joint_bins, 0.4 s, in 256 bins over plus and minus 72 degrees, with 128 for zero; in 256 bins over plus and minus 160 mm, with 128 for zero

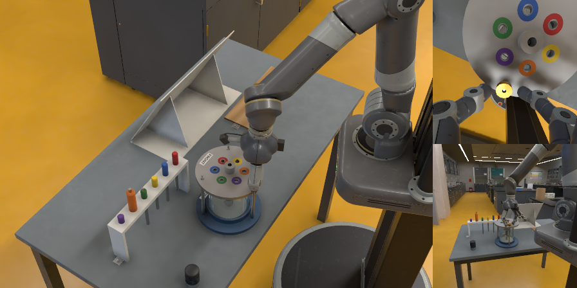R joints 5 3 32 134 -16 51 104, 382 159 206, 0 0 -100, 2 -100 0, 40, tips 0 -33 176, 30 125 156, 0 30 178, -30 125 156. Torso joints 750. Base. Camera 291 1197 1431, 13 -67 -73, -98 -19 0

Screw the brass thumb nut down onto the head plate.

141 129 141 127 126 129 54 67 128 128 128 128 128 128 128 128 128 128 128 128 128 128 128 128
